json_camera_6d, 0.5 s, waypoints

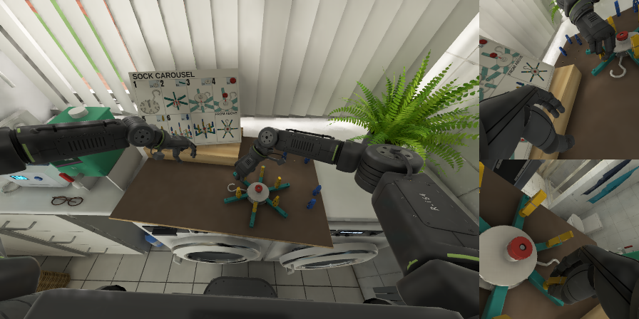R 16 71 637, -14 47 87, -75 52 -40, 6, tips 13 29 105, 20 48 105, 4 48 105, -9 36 47, -18 36 43. L -201 -6 609, 0 65 76, -73 52 -44, 36, tips 12 -15 104, 20 -63 105, 6 -64 105, -8 -34 55, -18 -33 50. Base. Head 2 49. Camera 583, 0 -65 -76
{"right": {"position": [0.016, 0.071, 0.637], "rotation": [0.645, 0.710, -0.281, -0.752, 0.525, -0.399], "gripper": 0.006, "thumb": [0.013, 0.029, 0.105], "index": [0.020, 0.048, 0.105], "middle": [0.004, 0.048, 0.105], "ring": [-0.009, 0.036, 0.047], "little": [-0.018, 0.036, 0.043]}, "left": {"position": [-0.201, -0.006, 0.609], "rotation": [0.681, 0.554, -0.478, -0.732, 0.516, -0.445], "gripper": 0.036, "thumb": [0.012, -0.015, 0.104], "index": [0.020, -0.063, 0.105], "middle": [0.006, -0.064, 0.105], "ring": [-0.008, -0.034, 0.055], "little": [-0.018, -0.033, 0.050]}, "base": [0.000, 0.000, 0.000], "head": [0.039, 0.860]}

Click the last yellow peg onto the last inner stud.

{"right": {"position": [0.016, 0.071, 0.639], "rotation": [0.645, 0.711, -0.282, -0.753, 0.525, -0.398], "gripper": 0.025, "thumb": [0.012, 0.019, 0.105], "index": [0.020, 0.059, 0.105], "middle": [0.004, 0.058, 0.105], "ring": [-0.009, 0.034, 0.050], "little": [-0.018, 0.034, 0.045]}, "left": {"position": [-0.201, -0.006, 0.610], "rotation": [0.682, 0.554, -0.478, -0.732, 0.516, -0.445], "gripper": 0.035, "thumb": [0.013, -0.015, 0.104], "index": [0.020, -0.063, 0.105], "middle": [0.006, -0.063, 0.105], "ring": [-0.008, -0.034, 0.055], "little": [-0.017, -0.033, 0.049]}, "base": [0.000, 0.000, 0.000], "head": [0.039, 0.860]}
